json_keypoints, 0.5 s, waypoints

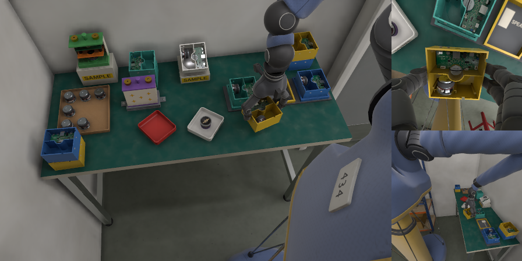R 244 -535 96, 1 0 -100, -76 -65 0, 95, tips 0 -61 177, 15 56 178, -15 56 178. Base. Camera 286 126 980, 15 -50 -85, -96 -27 -1
{"arm": {"points": [243.2, -534.5, 216.0, 287.4, -497.5, 96.2, 200.7, -572.5, 95.9], "thumb": [0.0, -61.0, 176.6], "index": [15.2, 56.2, 178.0], "middle": [-15.2, 56.3, 178.0]}, "base": [0.0, 0.0, 0.000]}

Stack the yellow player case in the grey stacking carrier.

{"arm": {"points": [232.7, -611.0, 256.5, 281.8, -622.4, 136.7, 184.4, -600.8, 136.3], "thumb": [0.0, -45.0, 176.6], "index": [15.2, 43.7, 177.8], "middle": [-15.2, 44.4, 177.4]}}
